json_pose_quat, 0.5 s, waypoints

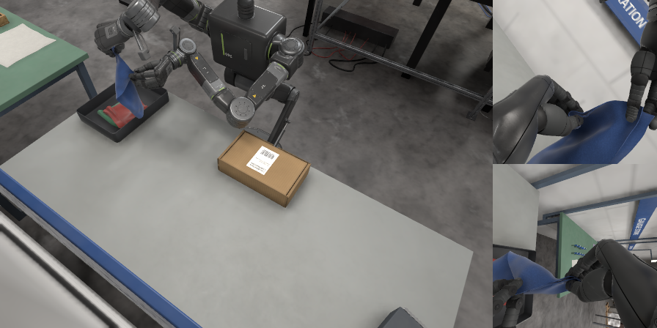R 544 -171 1238, -31 -49 -82, 80 -60 5, 0, tips 15 39 125, 22 50 126, 2 48 126, -13 47 122, -28 49 109. L 531 -122 1162, 76 -65 -3, -65 -76 0, 0, tips 14 -42 124, 20 -54 126, 3 -51 125, -12 -47 122, -28 -49 110. Base. Camera 1081 671 1883, -51 -31 -80, -55 83 3
{"right": {"position": [0.544, -0.171, 1.238], "rotation": [0.157, 0.857, 0.417, -0.258], "gripper": 0.000, "thumb": [0.015, 0.039, 0.125], "index": [0.022, 0.050, 0.126], "middle": [0.002, 0.048, 0.126], "ring": [-0.013, 0.047, 0.122], "little": [-0.028, 0.049, 0.109]}, "left": {"position": [0.531, -0.122, 1.162], "rotation": [0.242, 0.673, -0.249, 0.653], "gripper": 0.000, "thumb": [0.014, -0.042, 0.124], "index": [0.020, -0.054, 0.126], "middle": [0.003, -0.051, 0.125], "ring": [-0.012, -0.047, 0.122], "little": [-0.028, -0.049, 0.110]}, "base": [0.000, 0.000, 0.000]}

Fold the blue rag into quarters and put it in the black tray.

{"right": {"position": [0.539, -0.183, 1.237], "rotation": [0.134, 0.847, 0.461, -0.227], "thumb": [0.019, 0.072, 0.108], "index": [0.019, 0.031, 0.117], "middle": [0.005, 0.038, 0.121]}, "left": {"position": [0.528, -0.125, 1.169], "rotation": [0.245, 0.679, -0.307, 0.620], "thumb": [0.020, -0.075, 0.107], "index": [0.019, -0.033, 0.117], "middle": [0.005, -0.043, 0.120], "ring": [-0.012, -0.048, 0.122]}}
